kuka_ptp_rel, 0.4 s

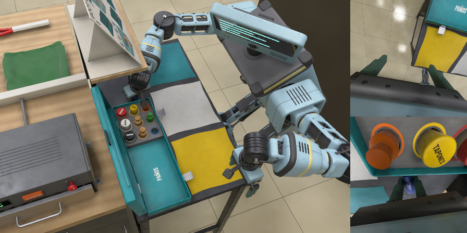R joints 127 19 -95 78 79 -101 133, 609 -154 23, 9 -34 -94, 97 25 0, 26. L joints 25 114 29 106 119 -101 27, 406 439 229, 0 0 -100, 0 -100 0, 110. Torso joints 306. Base. Camera 819 783 1278, -23 -51 -83, -94 35 5

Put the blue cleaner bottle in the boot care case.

R: PTP_REL {A1 0.12, A2 1.09, A3 0.20, A4 1.82, A5 0.10, A6 -0.37, A7 0.69}
R: GRIP(20.4)
